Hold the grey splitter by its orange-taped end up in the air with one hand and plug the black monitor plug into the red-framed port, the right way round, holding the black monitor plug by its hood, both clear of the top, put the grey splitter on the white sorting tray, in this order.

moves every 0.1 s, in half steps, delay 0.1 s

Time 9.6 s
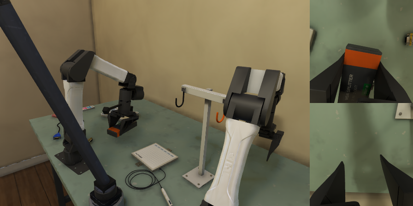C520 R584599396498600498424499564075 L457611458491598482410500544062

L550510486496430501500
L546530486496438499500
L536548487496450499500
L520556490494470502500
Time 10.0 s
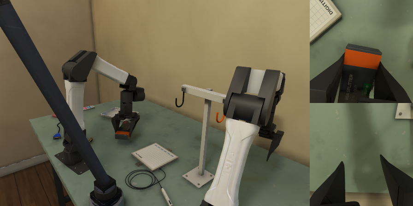C520 R584599396498600498424499564075 L465615456499598479400500508062

L508552493496486501500
L501540496
L499530496498498501500
hold
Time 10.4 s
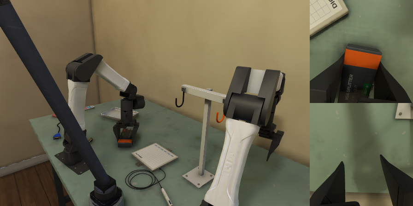C520 R584599396498600498424499564075 L466624456500598478400500498062

L501512496
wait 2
L499510496496498501513
hold
L501510496498500501500
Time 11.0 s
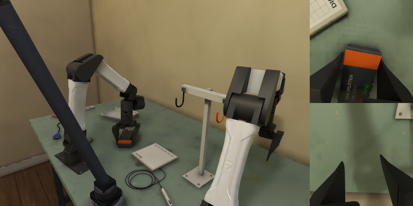C520 R584599396498600498424499564075 L466624456500597478400499498075

hold
R503490510505500496500 L500496500
R508474525513498489500 L497476505501500497500
R519450546529498480500 L485452511503498497500
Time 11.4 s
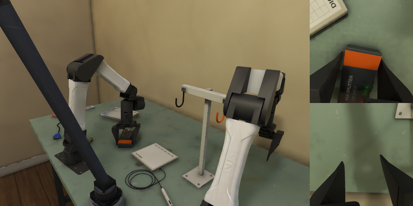C520 R585598397499600500423499564075 L465624455499597477400499498075

R526424569545498469500 L464432520505494496500
R531402585557496461500 L434436525506486498500
R531386593560494458500 L403454524504478501500
R527370594562494457500 L382472525501470502483
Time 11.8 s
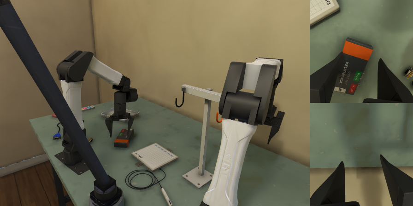C520 R590584412521593531421497561075 L454613460503598480401500489075

R516358591563494459500 L374482525498468501500
R505348582561494462500 L377486528498468501500
R498338574559496462500 L379488534498468501500
R487332565560496464500 L382496533496472501500
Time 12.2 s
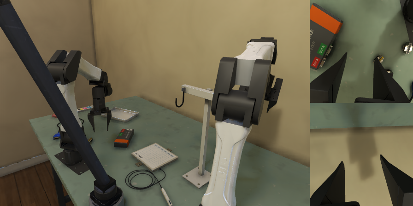C520 R593558428539567563418495557075 L430610467507598481406500467058

R471334555557494469500 L391506534500478500500
R457334549557492474500 L408516529500484500500
R445334547554492479500 L435518518500490500500
R431340541553490483500 L459514511500494500500
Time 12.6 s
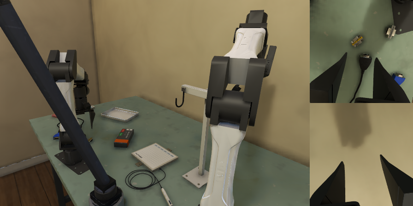C520 R586530439544534583414490550075 L413613472509598481410500456058

R417348535553488488500
R403360531548486493500
R391372532544486499500 L495502504
R379392534539482503500
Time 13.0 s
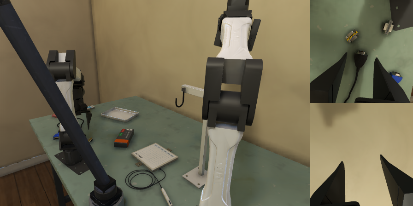C520 R568506446536506593409481537075 L411613472510598482411501455058

R370422539530478509500
R361458539519476513500
R352490536505474517500
R348518525495472516500
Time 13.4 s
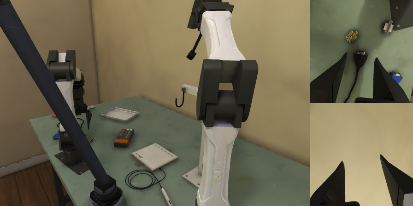C520 R541496453521495598406470518075 L411613472510598482411501455058

R349538512486472515500
R354562504476472510500
R366584500468474506500
R379602500461476502500
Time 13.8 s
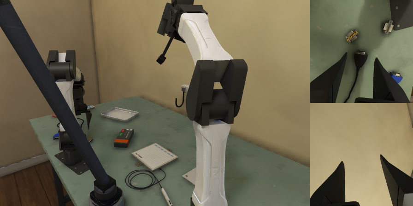C520 R516505454503508600407465506075 L411613472510598482411501455058

R389618501455476497500
R403630503454480494500
R413640502455484491500
R422646504457488489500
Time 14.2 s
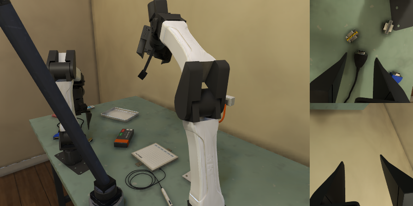C520 R493531455489539592405469501075 L411613472510598482411501455058

R428650506458490488500
R435656508458494486500
R443662505457496484500
R450660501459496482500
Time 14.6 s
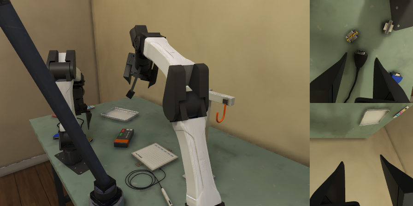C520 R481558456488562578403478503075 L411613472510598482411501455058

R456652499465496482500
R460642498469498482500
R459638496472498484500
R463640495474498483500
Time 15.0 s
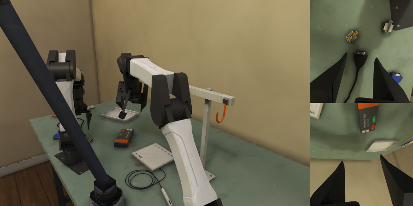C520 R472585456494577563401489504075 L411613472510598482411501455058

R465640496474498483500
R472622496478500484500
R478592496484500488500
R486558496489500493500
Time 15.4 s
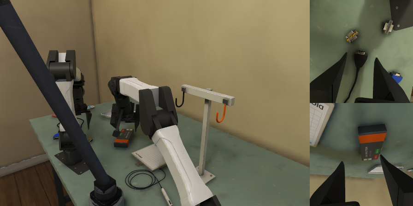C520 R467608456501586552400499503075 L411613472510598482411501455058

R493530498
hold
hold
R492516502500504500500 L493508504498500501500
R486522509503508501500 L491516505
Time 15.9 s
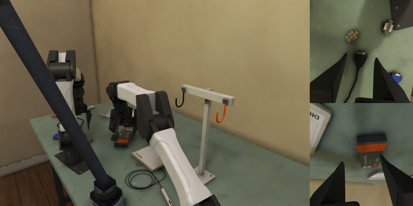C520 R466610456501586550400500503075 L411613472510598482411501455058

R478526515506514505500 L489528506499500503500
R472526519511516507500 L487534506499500503500
R474530519511514507500 L490538501496500501500
R483538512506510505500 L493536498
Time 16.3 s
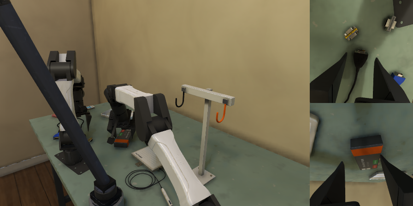C520 R462614458502584554401495511075 L410618474509598481411500455058

R491542505500506500500 L495534497
R496544501497502499500 L497530497
R499548498 L497526497
R499546496495500497500 L496520495
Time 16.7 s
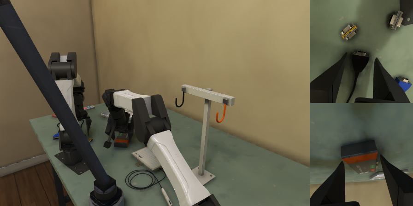C520 R460618459502583555401494514075 L409623474509598481411499454058

R501536496 L496514495
hold
R497514499497500499460 L498508494498500501460
R497516499497500499460 L498508494498500501460
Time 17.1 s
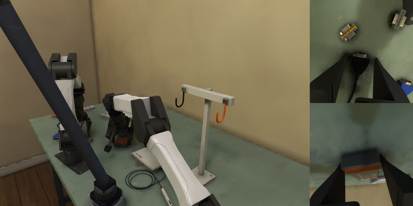C520 R460622459503584554401495514075 L409625474509598481411500454058

R497514499499500498460 L496508495496500501460
R501516497497502499490 L494508495497500503466
R501516497497502499490
R499516498497500499490
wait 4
R499488503503502501500 L504488501501500502500
R499462504507502502500 L516468505503500501500
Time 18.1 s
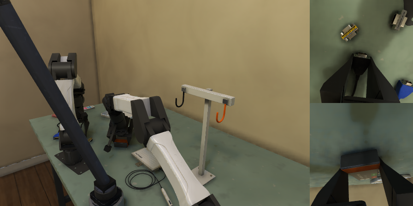C520 R460622459503584554401494514062 L410625474510598481411500454033

R501444502509502503500 L537440509504498501500
R503426497 L557422516510494499500
R508408487511504501500 L581424518515484493500
R513398481516508499500 L600436519518474490500
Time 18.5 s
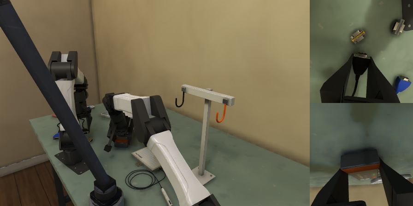C520 R461620457504585553401496514062 L418614475511598484412502452033

R524398478523516495500 L615442518519470488500
R538406475529524491500 L622440520520470485500
R551416482532530488500 L622438522519470481500
R562424489533532485500 L624438522516470478500
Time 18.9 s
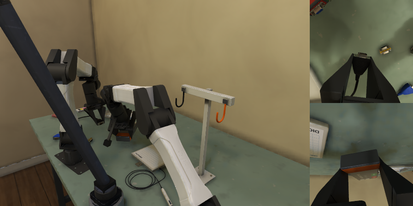C520 R466608452513581558402500522062 L436605478519598496422513438033

R572426502531532484500 L626436519511472476500
R576424514529530487500 L623438518506474473500
R569416526530526488500 L624442520503476470500
R571414532530524488500 L626448519501478468500
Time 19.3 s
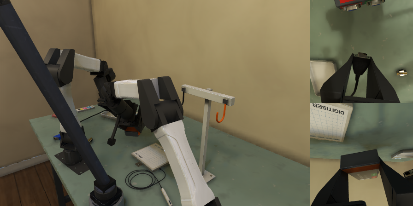C520 R480599450535569564410507542062 L463594482534594508441528424033

R565420532528522489500 L620454515497480471500
R553428529525518492500 L610460509499484475500
R539436523524514497500 L585470498501490483500
R527442519520510498500 L558480492502496493500
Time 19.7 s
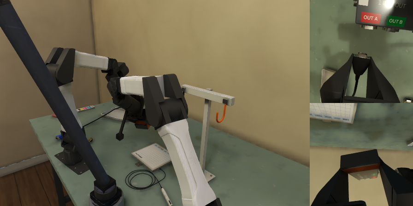C520 R490594453546561565415510551062 L482587484547588512455535418033

R517448514 L530488495
hold
L507494502
hold
